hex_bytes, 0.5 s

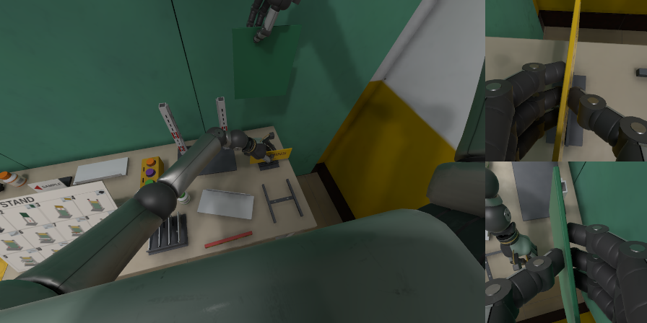R 40 237 564, -40 91 11, -6 -14 99, 0, tips 0 -8 143, 23 7 146, 0 7 146, -23 7 146. L 128 684 474, 64 73 24, 26 10 -96, 0, tips 0 8 144, 23 -7 146, 0 -7 146, -23 -7 146. Base. Camera 785, 0 84 54, 100 0 0

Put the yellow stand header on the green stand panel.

81280C7CE800800800FFF80080080080080080080080080080080080083E7E5793813816821FFF80080680E800800800800800800800800800800800800
